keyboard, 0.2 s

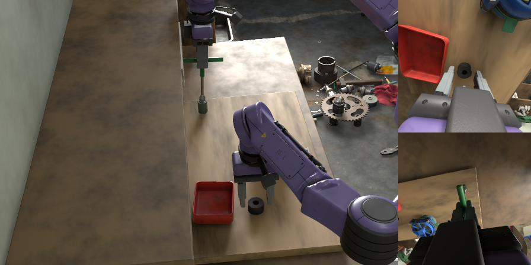R -50 800 1314, -5 100 0, -5 -1 100, 11. L 59 926 925, 0 100 0, 100 0 3, 49. Base. Camera 982, -5 62 78, 100 7 0

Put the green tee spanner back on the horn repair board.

R> a1 f8 x11 L> a1 f7
